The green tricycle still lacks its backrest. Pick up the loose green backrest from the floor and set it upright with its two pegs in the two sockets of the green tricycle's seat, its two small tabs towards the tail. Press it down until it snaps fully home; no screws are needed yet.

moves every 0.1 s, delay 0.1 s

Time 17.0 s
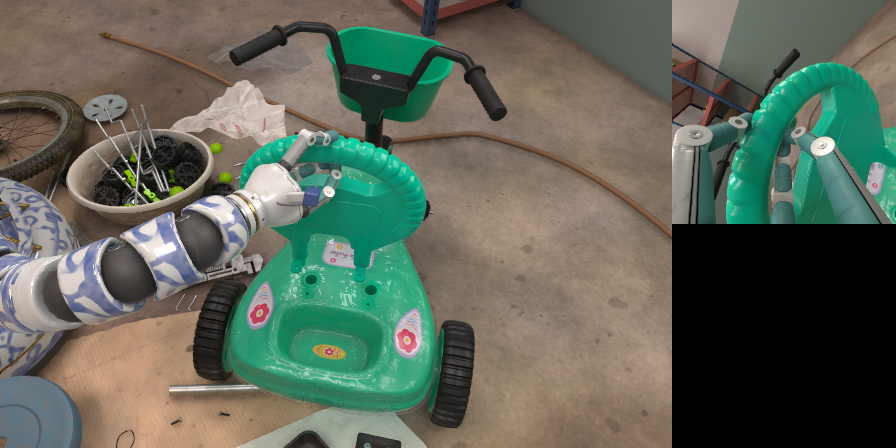C549 R502645398568513572497599485019t500457645i504502647m494502648e396668355

R506501496499502500500
R503501498
R502500499500501500500
R501500500500501500500
hold
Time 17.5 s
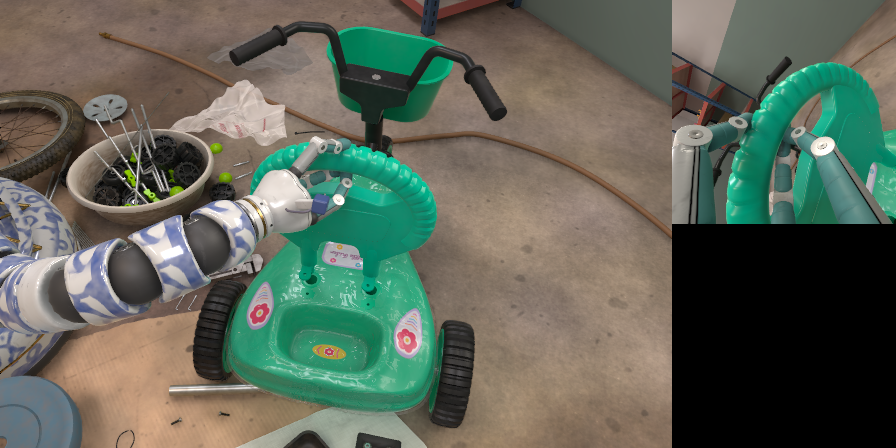C549 R505646396571514569497599484019t500457645i504502647m494502648e397667355

hold
hold
R499500500
R498502500499500499500
R497504500
R498505500499500499500
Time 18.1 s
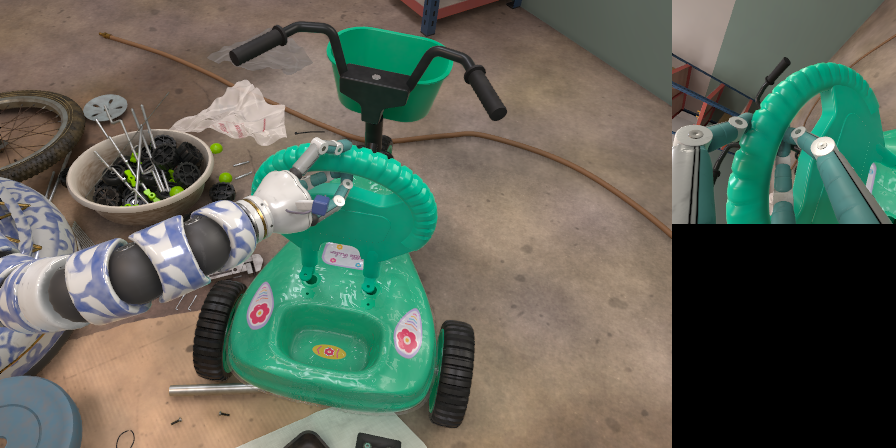C549 R505647396571514569496599484019t500457645i504502647m494502648e397668355

R499505500499500499500
R499505500
R499506500
R499506500
R500506500
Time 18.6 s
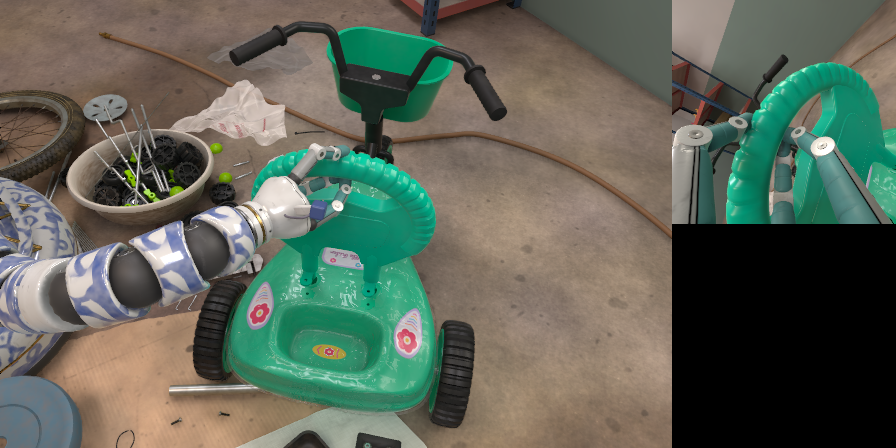C549 R505649396571514569498598482019t500457645i504502647m494502648e396669356

R500506500
R500506500
R499506500
R499506500
R499506500
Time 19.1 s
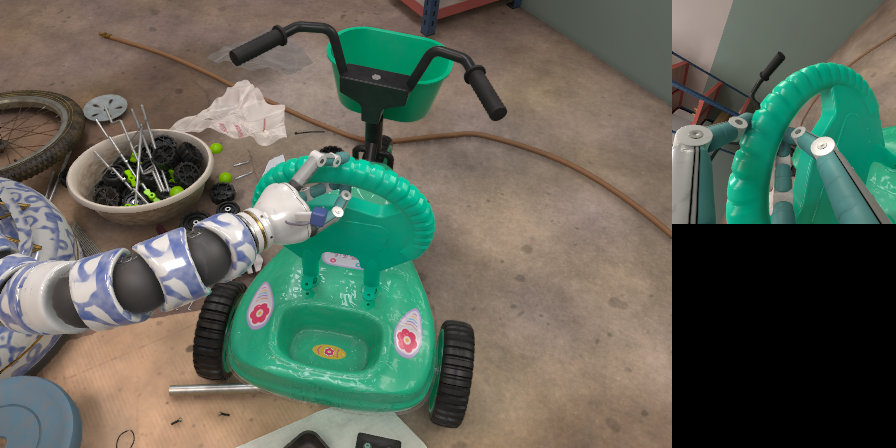C549 R505652396571514569498598482019t500457645i504502647m494502648e395671357

R500506500
R500506500
R500506500
R499506500
R499506500
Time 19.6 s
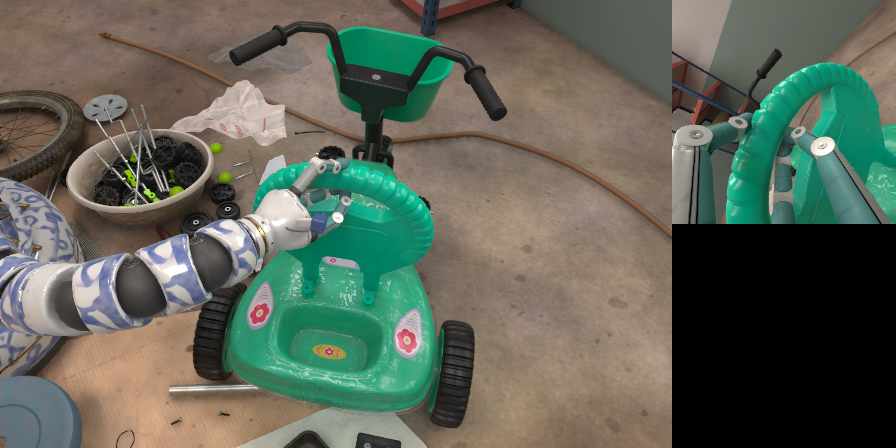C549 R505656396571514569498598482019t500457645i504502647m494502648e395672358

R499506500
R500506500
R500506500
R500505500
R499498500
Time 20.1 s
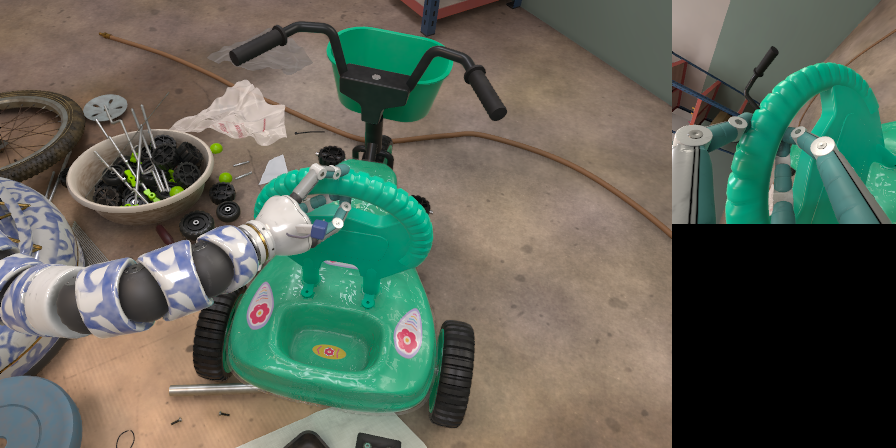C549 R505658396571514569498598483019t500456646i504502647m495501647e394673358

hold
hold
hold
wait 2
R499501500
R499505500
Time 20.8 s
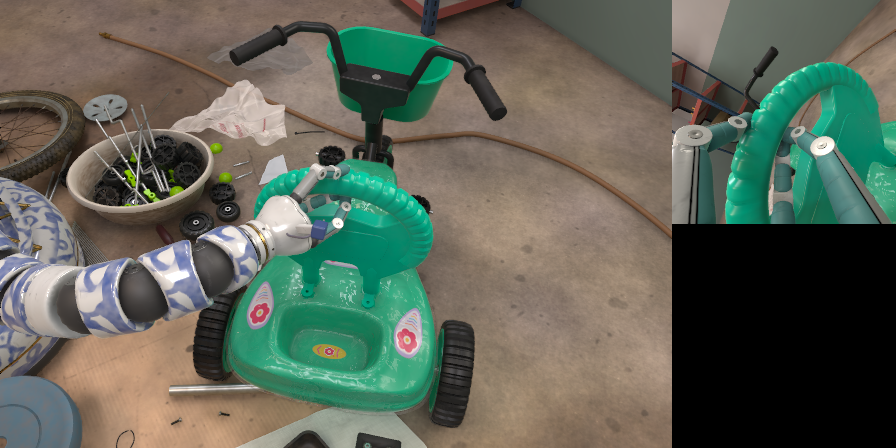C549 R505658396571514569497598483019t500456646i504502647m495501647e394673358

R499507500
R499509500
R499511500
R499511500
R499512501i461482459
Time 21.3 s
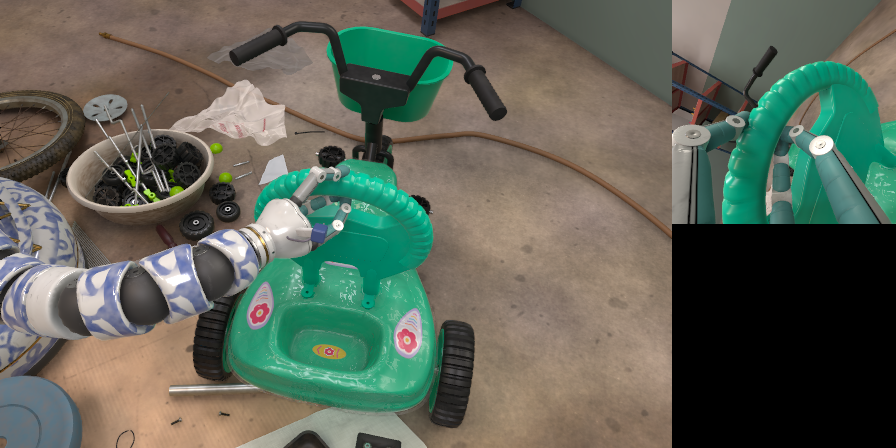C549 R505660396571513569498599483022t500453646i504498646m495498647e394674359

R498512501
R498511501i461484460m539485460
R498509501t500542487
R498503501i462486461
R498497501
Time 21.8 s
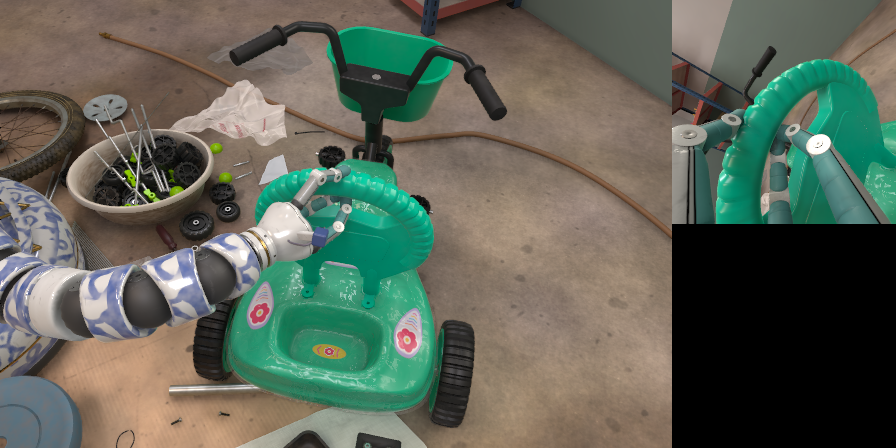C549 R505661396572512569498599484028t500449646i504494645m495494646e394675360

R497493501
R497490501498500500500
R497490501t500540488
Ri462481459m540482458
hold
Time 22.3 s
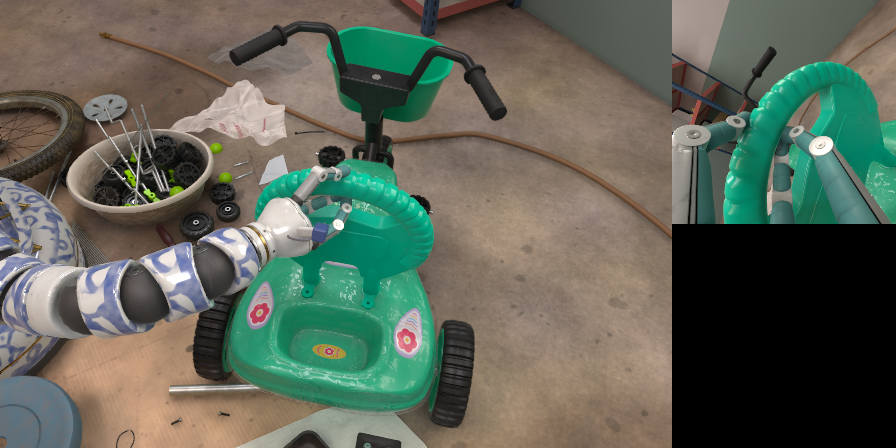C549 R505659396572514568497598483020t500455646i504501647m495500647e394674359

hold
hold
Rt500489501i490494491m512495490
Rt500470497i509505500m492506500
Rt500470496i509505500m492506500
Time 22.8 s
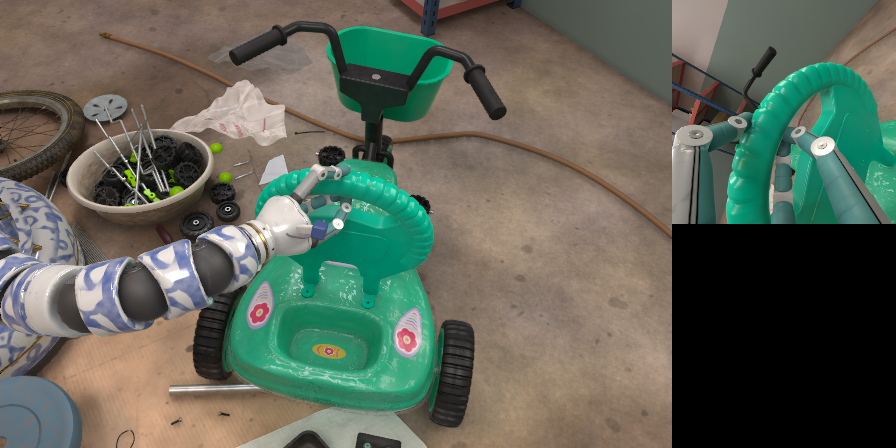C549 R505659396572515568497598482022t500453646i505503647m494502647e394673359

Rt500475496i509505500m491505500
Rt500495501i510503499m491504499
Rt500505503i510502499m492504499
Rt500509503i509504498m496502499
Rt500506502i512507500m500501500
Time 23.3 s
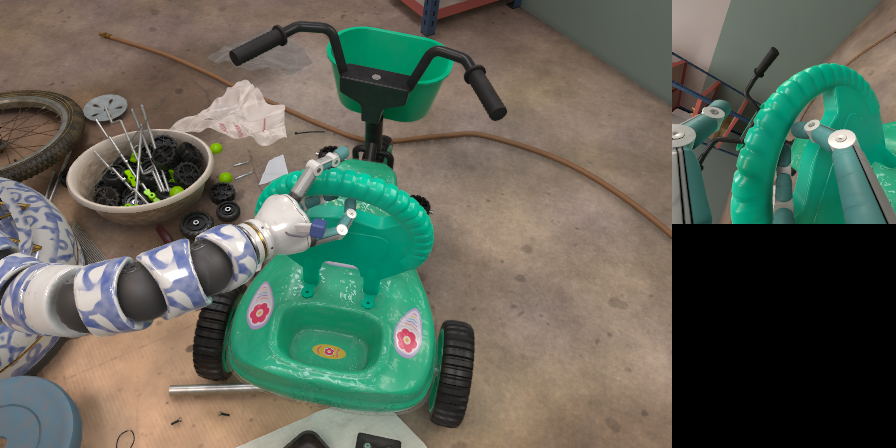C549 R505658396571514569498598482058t500429645i518509646m482510646e394673359

Rt500502501i509507501
Rm501499501
Ri502502501
hold
hold
R496500496
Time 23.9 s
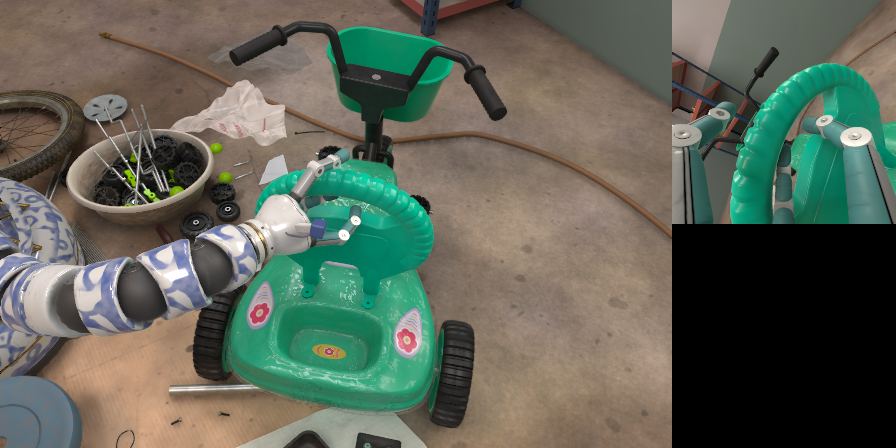C549 R505658396571514569498598482063t500433646i528516647m483509647e394673359

R491500491
R483501484
R479501480500500501500
R479501481
R483501484
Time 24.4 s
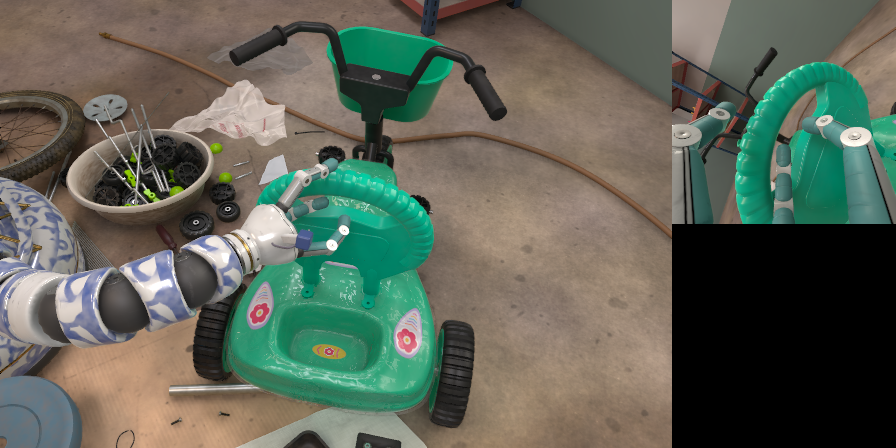C549 R500658390572514568497598482063t500433646i528516647m483509647e390674356

R489500490
hold
hold
hold
hold
R494498494t500513500i519511500m470518500
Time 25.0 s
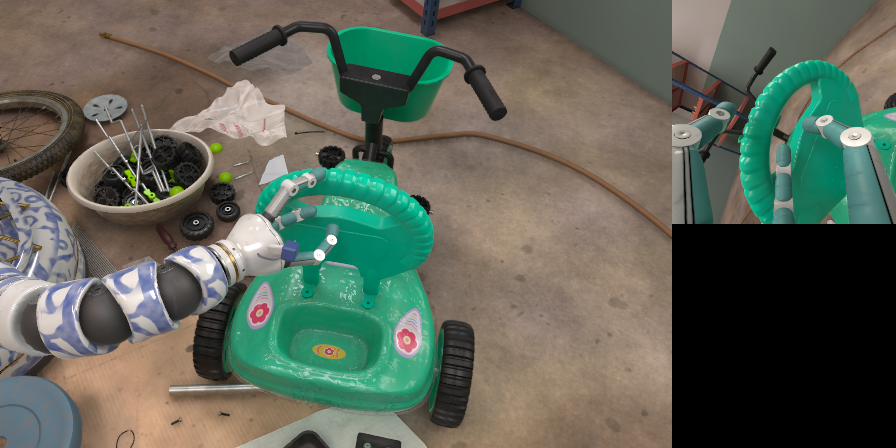C549 R496659387571514569497598482063t500433646i528516647m483509647e387674354

R488495486500501500500t500501500i530517500m460524500
R478492474t500487500i537521500m454527499
R470489466t500477500i529517499m467519498e477495478
R465488460t500485500
R464487459
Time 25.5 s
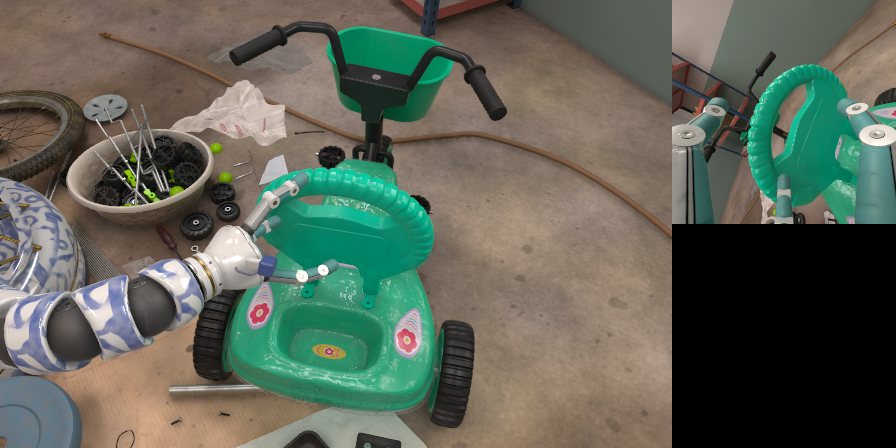C549 R489656378572515568496598482140t500420647i567539647m433539648e382673350

R470488465t500499500
R477490474
R486494485
hold
hold
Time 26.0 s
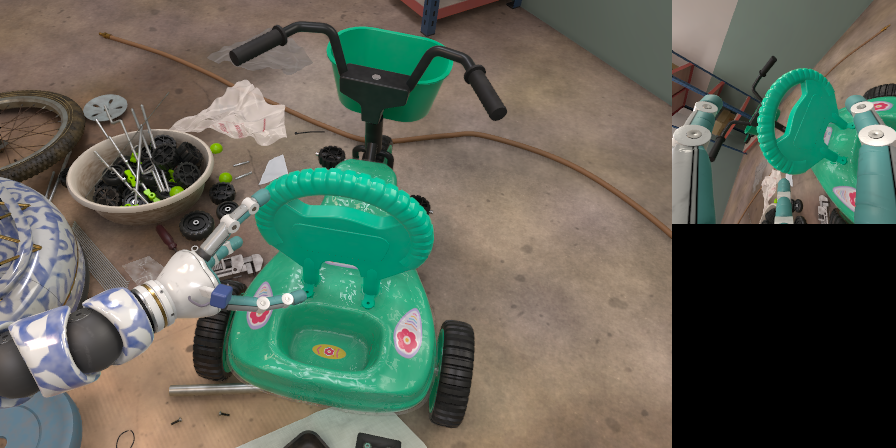C549 R479653366572515568497598482142t500418647i571541647m429541647e373671342

hold
hold
hold
hold
hold
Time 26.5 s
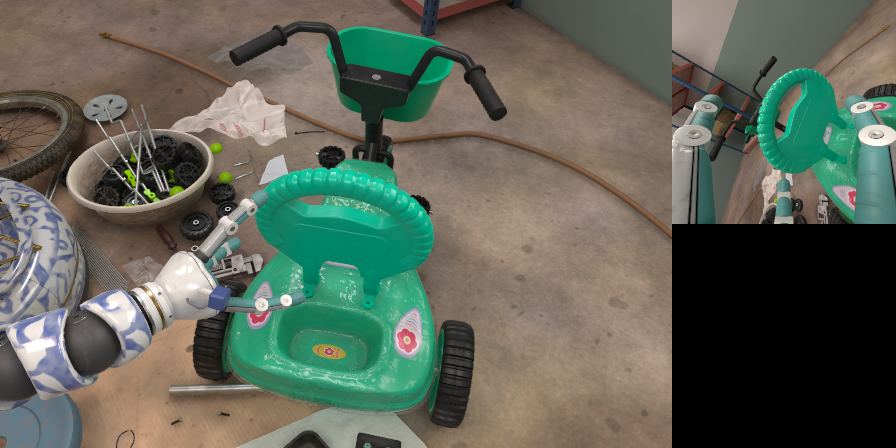C549 R479652365572514568497598483142t500418647i571541647m429541647e373671342

hold
hold
hold
hold
hold
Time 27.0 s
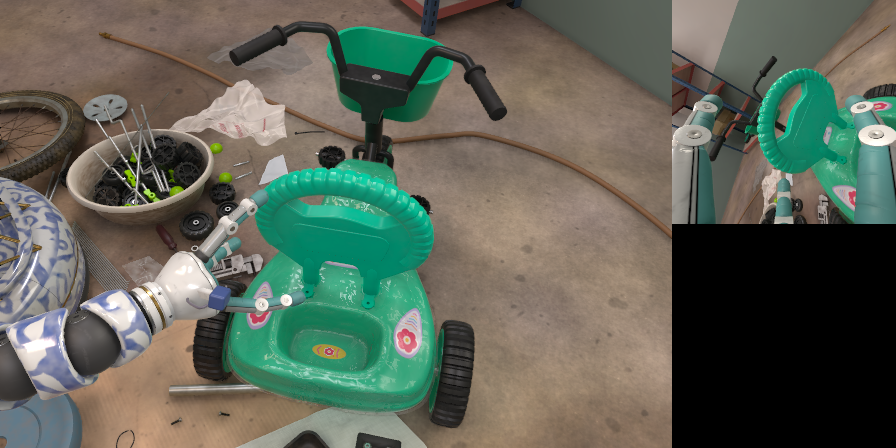C549 R479652365572514568497598483142t500418647i571541647m429541647e373671342

done
